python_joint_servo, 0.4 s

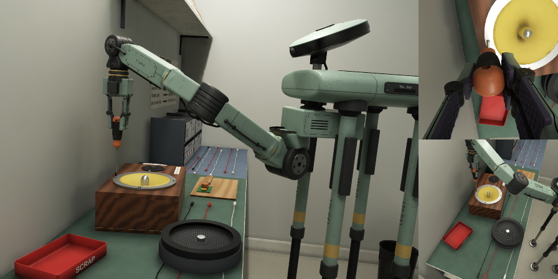R joints -29 119 78 61 68 113 68, 787 -61 317, 0 0 -100, -96 30 0, 31. Torso joints 612. Base. Camera 616 1117 462, -11 -98 -15, -99 10 7
arm.servo_j([-0.510, 2.076, 1.367, 1.071, 1.192, 1.967, 1.179])
arm.gripper.move(0.031)
torso.move(0.612)
base.move(0.000, 0.000, 0.000)

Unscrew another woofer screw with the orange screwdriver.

arm.servo_j([-0.516, 2.132, 1.465, 1.068, 1.107, 1.917, 0.244])
arm.gripper.move(0.000)
